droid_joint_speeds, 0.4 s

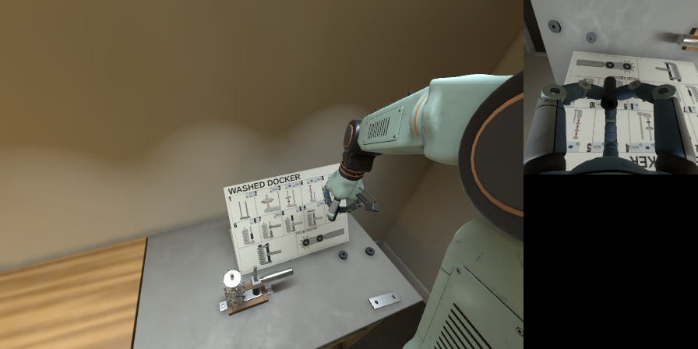R joints 23 3 113 7 55 -93, 367 -144 1070, 4 3 -100, 41 91 4, 16, tips 0 -18 131, 14 7 132, -13 8 132. Torso joints 273. Base. Camera 54 184 1534, 74 -24 -63, -30 -95 0

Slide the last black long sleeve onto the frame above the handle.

[-0.56, -0.35, 0.29, -0.15, 0.00, 0.31, 0.99, 0.000, 0.000, 0.000, 0.000, 0.000, 0.000, 0.000, 0.000, 0.000, 0.000, 0.000, 0.000, 0.000]
